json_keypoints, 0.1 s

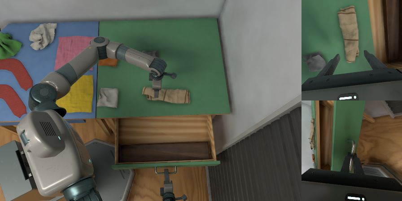R 450 -247 727, 35 71 -61, -26 -55 -79, 12. L 612 188 943, 0 -1 -100, -52 -85 0, 100. Base. Camera 298 -313 2357, 16 30 -94, 88 -47 1
{"right": {"points": [408.0, -332.7, 800.6, 454.0, -238.7, 739.9, 445.8, -256.2, 714.8]}, "left": {"points": [611.6, 188.2, 1063.1, 580.7, 136.5, 943.3, 643.1, 238.7, 942.9]}, "base": [0.0, 0.0, 0.000]}

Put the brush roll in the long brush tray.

{"right": {"points": [402.4, -344.9, 801.6, 447.3, -252.9, 737.7, 440.4, -267.3, 717.4]}, "left": {"points": [611.0, 188.0, 1063.7, 580.1, 136.3, 943.8, 642.6, 238.5, 943.5]}}
